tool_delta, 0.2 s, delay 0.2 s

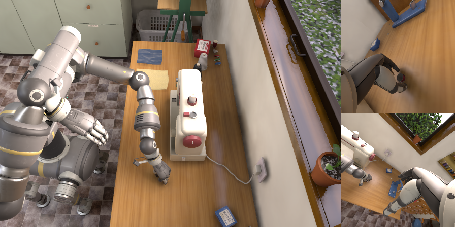R -208 682 416, 0 100 0, 99 0 -17, 81, tips 13 -10 103, 18 89 104, 3 90 105, -11 90 102, -24 88 86. L 7 1194 488, 0 100 0, -71 0 71, 23, tips 13 -15 104, 12 -64 105, 5 -37 63, -8 -34 55, -18 -33 50. Camera 1206, 4 81 59, 100 -4 0

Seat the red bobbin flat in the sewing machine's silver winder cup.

R500500500 L499499497500500500494t500495500i500504500m500500500r500500500l500500500
